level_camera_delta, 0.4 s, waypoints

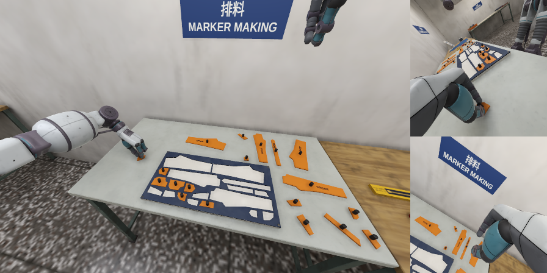R 263 23 415, 0 100 0, 20 0 98, 13, tips 21 34 153, 23 82 155, 8 54 93. L -365 573 544, 8 100 -2, -96 8 28, 0, tips 21 -41 153, 24 -71 155, 9 -53 88. Base. Camera 603, 0 63 78, 100 0 0

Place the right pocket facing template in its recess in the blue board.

R500500500500500500499t500500500i500499499m500501501 L519459491500501500499t501493498i501508498m500500494 B500500500
